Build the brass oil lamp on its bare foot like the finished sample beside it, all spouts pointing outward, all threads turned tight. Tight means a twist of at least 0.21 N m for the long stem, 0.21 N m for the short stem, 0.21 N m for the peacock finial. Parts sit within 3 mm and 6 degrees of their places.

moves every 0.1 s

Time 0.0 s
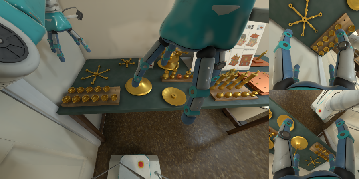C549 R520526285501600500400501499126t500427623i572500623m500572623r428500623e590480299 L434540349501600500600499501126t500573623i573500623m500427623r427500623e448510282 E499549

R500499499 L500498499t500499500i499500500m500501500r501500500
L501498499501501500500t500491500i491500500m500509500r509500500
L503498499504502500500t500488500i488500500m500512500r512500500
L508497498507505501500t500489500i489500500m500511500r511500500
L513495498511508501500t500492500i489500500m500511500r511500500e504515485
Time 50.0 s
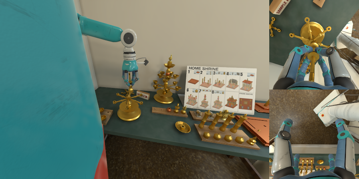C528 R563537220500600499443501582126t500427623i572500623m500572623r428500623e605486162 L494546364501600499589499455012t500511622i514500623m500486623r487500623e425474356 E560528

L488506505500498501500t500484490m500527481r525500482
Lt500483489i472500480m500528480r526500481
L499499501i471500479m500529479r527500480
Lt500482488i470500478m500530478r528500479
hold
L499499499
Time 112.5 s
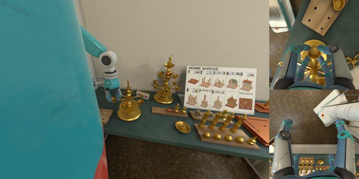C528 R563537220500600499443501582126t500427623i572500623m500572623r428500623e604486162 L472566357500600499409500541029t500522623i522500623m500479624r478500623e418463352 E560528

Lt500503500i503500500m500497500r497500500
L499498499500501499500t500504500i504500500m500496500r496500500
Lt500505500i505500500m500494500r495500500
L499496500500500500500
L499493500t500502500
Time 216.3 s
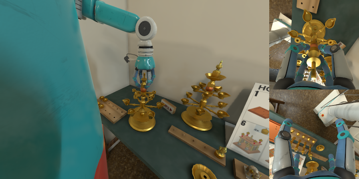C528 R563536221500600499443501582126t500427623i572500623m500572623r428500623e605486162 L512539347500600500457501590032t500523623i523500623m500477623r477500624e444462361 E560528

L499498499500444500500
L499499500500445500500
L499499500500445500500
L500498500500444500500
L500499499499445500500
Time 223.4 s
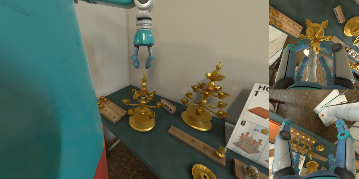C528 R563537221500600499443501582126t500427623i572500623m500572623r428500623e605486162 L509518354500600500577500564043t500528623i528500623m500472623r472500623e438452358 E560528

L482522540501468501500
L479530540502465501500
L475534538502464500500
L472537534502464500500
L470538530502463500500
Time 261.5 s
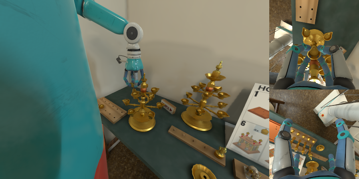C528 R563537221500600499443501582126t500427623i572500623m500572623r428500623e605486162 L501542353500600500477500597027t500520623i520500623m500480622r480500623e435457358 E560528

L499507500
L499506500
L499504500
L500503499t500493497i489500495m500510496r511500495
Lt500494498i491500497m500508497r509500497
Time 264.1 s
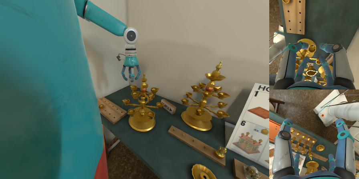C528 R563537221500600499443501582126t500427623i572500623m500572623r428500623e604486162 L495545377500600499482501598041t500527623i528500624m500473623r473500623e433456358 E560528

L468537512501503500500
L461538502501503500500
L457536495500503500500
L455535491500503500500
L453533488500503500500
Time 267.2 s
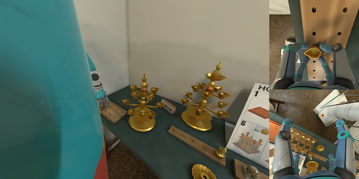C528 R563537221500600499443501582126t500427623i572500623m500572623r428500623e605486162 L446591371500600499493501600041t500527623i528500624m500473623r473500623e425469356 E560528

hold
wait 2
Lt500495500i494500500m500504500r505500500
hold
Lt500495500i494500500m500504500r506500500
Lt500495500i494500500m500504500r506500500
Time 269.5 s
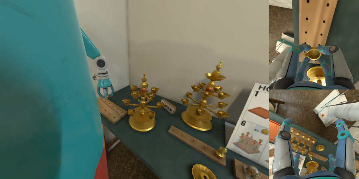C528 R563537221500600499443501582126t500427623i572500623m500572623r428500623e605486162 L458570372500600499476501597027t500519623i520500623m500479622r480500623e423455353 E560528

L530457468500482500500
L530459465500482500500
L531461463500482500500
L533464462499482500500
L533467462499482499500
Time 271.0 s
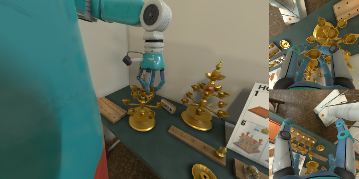C528 R563536221500600499443501582126t500427623i572500623m500572623r428500623e604485162 L516534328499600500409500541027t500519623i520500623m500479622r480500623e454465363 E560528

L503508516
L500503509
L499500504
hold
hold
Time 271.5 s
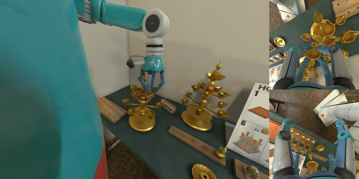C528 R563536221500600499443501582126t500427623i572500623m500572623r428500623e605485162 L518537334500600500407500537027t500519623i520500623m500479622r480500623e453466362 E560528

hold
hold
L499501499
L499504499
L499507499499500500500
L499510499
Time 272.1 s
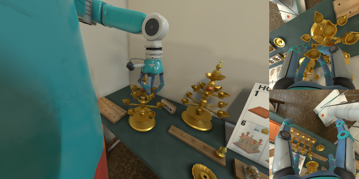C528 R563536221500600499443501582126t500427623i572500623m500572623r428500623e605485162 L518540334500600499407501537027t500519623i520500623m500479622r480500623e453467363 E560528

L499510500
L499507500
L499506499
L499506499
L499505500
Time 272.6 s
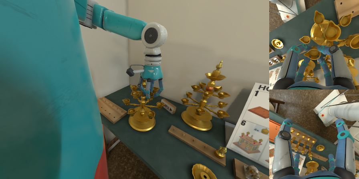C528 R563536221500600499443501582126t500427623i572500623m500572623r428500623e605485162 L517544334500600499407500537027t500519623i520500623m500479622r480500623e454469363 E560528

L500503500
hold
hold
L499499500500499500500t500493497i489500496m500509497r510500496
Lt500498499i496500499m500503499r504500499
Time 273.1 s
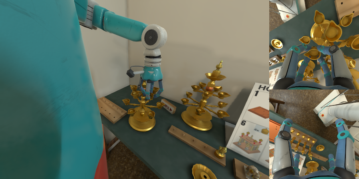C528 R563536221500600499443501582126t500427623i572500623m500572623r428500623e605485162 L517545334500600499407501536027t500519623i520500623m500479623r480500623e454470363 E560528

Lt500501500i501500500m500499500r499500500
Lt500502500i502500500m500498500r498500500
Lt500503500i503500500m500497500r497500500
L499498500t500504500i504500500m500496500r496500500
L500496499t500506500i506500500m500495500r494500500
L500492499m500497500
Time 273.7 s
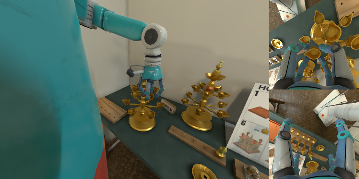C528 R563536221500600499443501582126t500427623i572500623m500572623r428500623e605485162 L517545334500600499407500536037t500525623i525500624m500474623r475500623e454470363 E560528

L501486498i503500499r497500500
L504480494500503500500
L513481483500514500500
L522487472500527500500
L529496465500538500500e545511497
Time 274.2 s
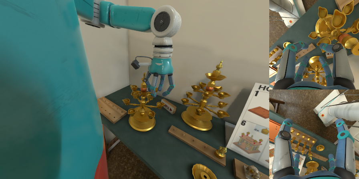C528 R563536221500600499443501582126t500427623i572500623m500572623r428500623e605486162 L525537325500600499421500561041t500528623i528500623m500473623r472500623e461469363 E560528

L531505463500544500500e549514494
L530514462500547499500e550518489
L529521463500548499500
L528525465500548499500
L527529467500548499500
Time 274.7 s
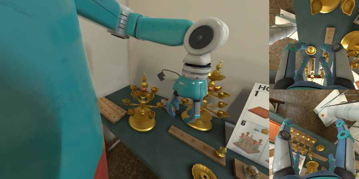C528 R563536221500600499443501582126t500427623i572500623m500572623r428500623e605486162 L540546307500600499490501600041t500528623i528500623m500473623r472500623e487479356 E560528

L525533469500548499500
L523536471501548499500
L521538473501548499500
L520538474500548500500
L518538476500546500500
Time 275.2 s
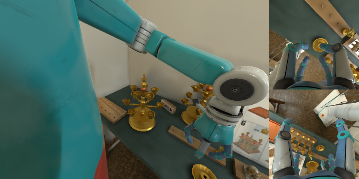C528 R563536221500600499443501582126t500427623i572500623m500572623r428500623e605486162 L554569290499600500579501562041t500528623i528500623m500473623r472500623e506490342 E560528

L516537479500543499500
L512532483500536499500
L509525487500528499500
L507518491500516500500
L504511495500506500500
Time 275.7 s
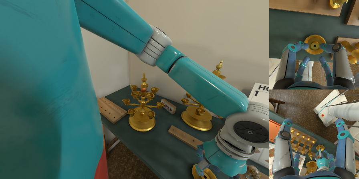C528 R563536221500600499443501582126t500427623i572500623m500572623r428500623e605486162 L560584283499600500599501515041t500528623i528500623m500473623r472500623e514498330 E560528

L501505498
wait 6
L499498500
hold
hold
hold
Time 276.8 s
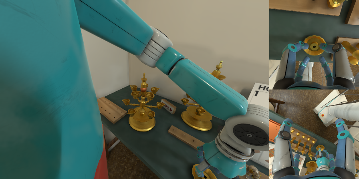C528 R563536221500600499443501582126t500427623i572500623m500572623r428500623e605486162 L560585283500600500599500515041t500528623i528500623m500473623r472500623e514499329 E560528

L499503499t500499500i499500500m500501500r502500499
L499509499t500496499i494500499m500506499r507500498
L499515499t500497500i498500500m500502500r504500500
L500518500t500498500i498500500m500502500r503500500
L500514499t500495499i493500498m500507498r507500498
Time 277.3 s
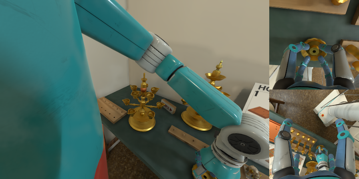C528 R563536221500600499443501582126t500427623i572500623m500572623r428500623e605486162 L560592282500600500599500515035t500525623i525500623m500476623r477500623e514503327 E560528

L499508499t500499500i499500500m500501500r501500500
L499503500t500496499i494500498m500506498r506500498
Lt500502501i502500502m500497502r496500502
Li502500501m500497501
Lt500502501
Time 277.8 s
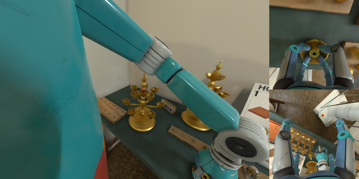C528 R563536221500600499443501582126t500427623i572500623m500572623r428500623e605486162 L560594282500600500599500515033t500524623i523500623m500477623r477500623e514505326 E560528

Lt500497500i497500500m500503500r503500500
Lt500495500r505500500
Lt500495500i496500500r506500500
Lt500495500i496500500m500504500r505500500
Lt500495500i496500500m500504500r506500500
Lt500501500i496500500m500504500r501500499
Lt500499500i499500500m500501500r502500499
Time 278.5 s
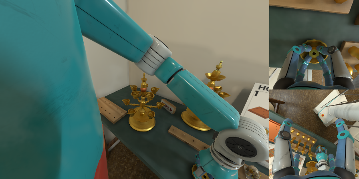C528 R563536221500600499443501582126t500427623i572500623m500572623r428500623e605486162 L560594282500600500599500515022t500517624i518500623m500482623r482500624e514505326 E560528

Lt500494497i493500496m500507496r510500495
Lt500488495i486500493m500514493r517500492
Lt500485492i481500489m500519489r522500488
L500497499i482500490m500518490
L500494499t500487493r520500489
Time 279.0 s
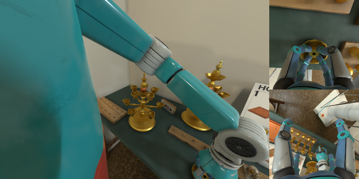C528 R563536221500600499443501582126t500427623i572500623m500572623r428500623e605486162 L560594282500600500599500515019t500516623i516500622m500484622r484500623e514505326 E560528

L499489500t500491496i488500495m500512495r514500494
L496478505e500484513
L492466511r514500493
L487457516t500489495i486500493m500514493r516500492
L484452520t500488494i484500492m500516492r518500490
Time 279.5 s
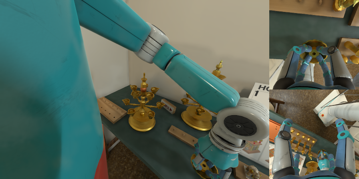C528 R563536221500600499443501582126t500427623i572500623m500572623r428500623e604485162 L557583286500600500599500515020t500516623i517500623m500483623r484500623e512495335 E560528

L482450523t500487493i482500490m500518490r520500489
L481450524
L481451524
L480452525
L479453527
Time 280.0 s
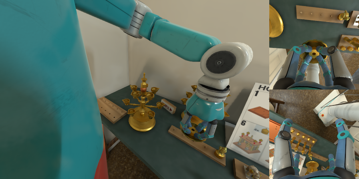C528 R563536221500600499443501582126t500427623i572500623m500572623r428500623e605486162 L547554300500600500599500515019t500516623i516500622m500484622r484500623e499476350 E560528

L478455528
L477456529
L476457531
L475459532e456467512
L473461533
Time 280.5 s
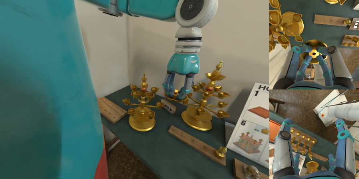C528 R563536221500600499443501582126t500427623i572500623m500572623r428500623e605485162 L534531317500600500599500515019t500516623i516500622m500484622r484500623e478458360 E560528

L472464535
L471467537
L471473539
L471479538
L474488534
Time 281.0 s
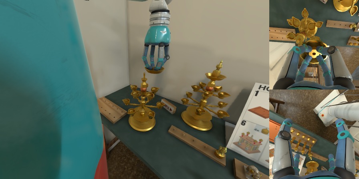C528 R563536221500600499443501582126t500427623i572500623m500572623r428500623e605485162 L518515338500600500599500515019t500516623i516500622m500484622r484500623e450448360 E560528

L478496528
L486502517
L494504508
L498502502
L499499500
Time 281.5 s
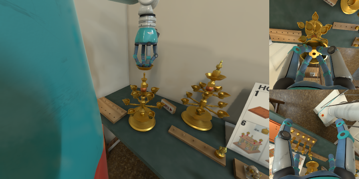C528 R563536221500600499443501582126t500427623i572500623m500572623r428500623e605485162 L512516346500600500599500515019t500516623i516500622m500484622r484500623e441447358 E560528

hold
hold
L500501499500499500500
L501504499499497499500
L500507500499496499500
L499509500499496500500
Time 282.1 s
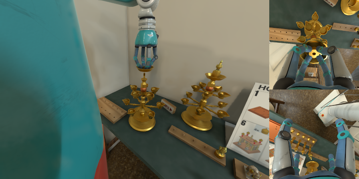C528 R563536221500600499443501582126t500427623i572500623m500572623r428500623e605485162 L512518346501600499598500518019t500516623i516500622m500484622r484500623e442448358 E560528

L499509499
L500507499
L500507499
L499507500
L499505500
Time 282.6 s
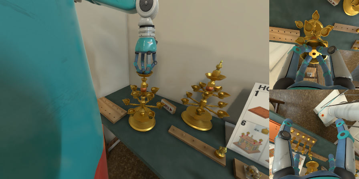C528 R563536221500600499443501582126t500427623i572500623m500572623r428500623e605485162 L512523346500600498598500520019t500516623i516500622m500484622r484500623e443450359 E560528

L499503499
hold
hold
hold
L500500500
L500502500
